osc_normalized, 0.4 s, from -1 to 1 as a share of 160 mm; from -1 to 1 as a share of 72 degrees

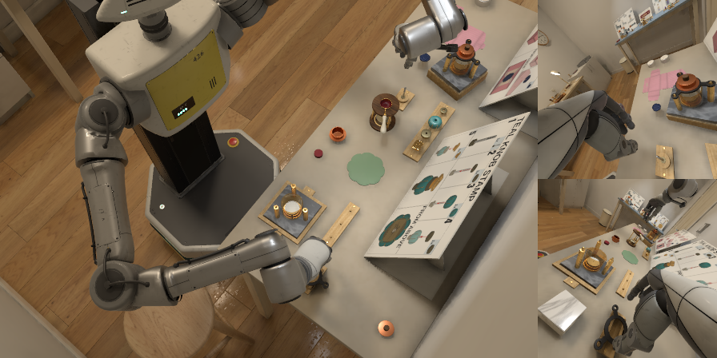R 627 -106 76, -1 1 -100, -12 99 1, 47, tips 12 8 134, 16 94 136, 7 47 80, -11 43 71. L 453 472 161, 0 0 -100, 68 -74 0, 18, tips 16 -33 135, 25 -68 135, 7 -68 135, -11 -43 72. Base. Camera 888 -371 1301, -36 26 -89, 71 70 -8

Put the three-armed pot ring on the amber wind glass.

[0.058, -0.040, -0.031, 0.000, 0.000, 0.000, 0.09, 0.000, 0.000, 0.000, 0.000, 0.000, 0.000, 0.000, 0.000, 0.000, 0.000, 0.000, 0.000, 0.000, 0.000, 0.000, 0.000, 0.000, 0.000, 0.65, 0.000, 0.000, 0.000, 0.000, 0.000, 0.000, 0.000, 0.000, 0.000, 0.000, 0.000, 0.000, 0.000, 0.000, 0.000]
